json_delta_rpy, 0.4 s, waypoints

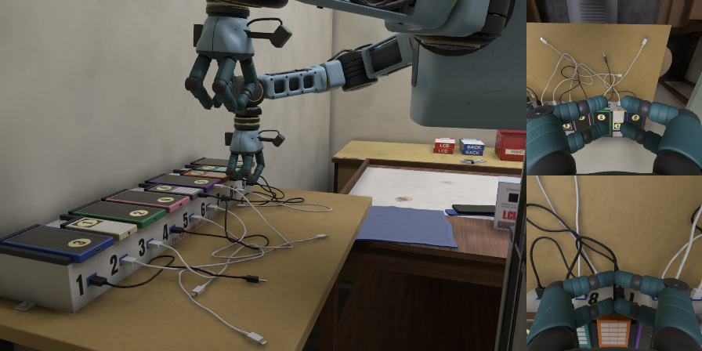R 494 -164 921, 2 0 -100, -3 100 0, 0, tips 19 -4 110, 19 6 110, -19 7 107, -19 -6 107. L 370 196 1128, 7 0 -100, -1 100 0, 13, tips 19 14 109, 19 -15 109, -19 -15 109, -19 15 109. Base. Camera 79 779 1199, 36 -90 -24, -93 -37 -1

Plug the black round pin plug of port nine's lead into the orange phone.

{"right": {"position": {"x": 10.9, "y": 0.3, "z": 0.1}, "rotation": {"roll": 0.1, "pitch": 0.0, "yaw": 0.0}, "thumb": {"thumb_x": 0.0, "thumb_y": 14.9, "thumb_z": -15.0}, "index": {"index_x": 0.0, "index_y": -21.0, "index_z": -21.9}, "middle": {"middle_x": 0.0, "middle_y": -16.0, "middle_z": -15.0}, "ring": {"ring_x": 0.0, "ring_y": 16.0, "ring_z": -16.0}}, "left": {"position": {"x": 1.4, "y": -0.2, "z": -0.6}, "rotation": {"roll": 0.0, "pitch": 0.1, "yaw": 0.0}, "thumb": {"thumb_x": 0.0, "thumb_y": -0.1, "thumb_z": 0.1}, "index": {"index_x": 0.0, "index_y": -0.2, "index_z": 0.2}, "middle": {"middle_x": 0.0, "middle_y": 0.3, "middle_z": -0.1}, "ring": {"ring_x": 0.0, "ring_y": -0.1, "ring_z": 0.1}}, "base": {"forward": 0.1, "left": 0.0, "turn_left": 0.0}}
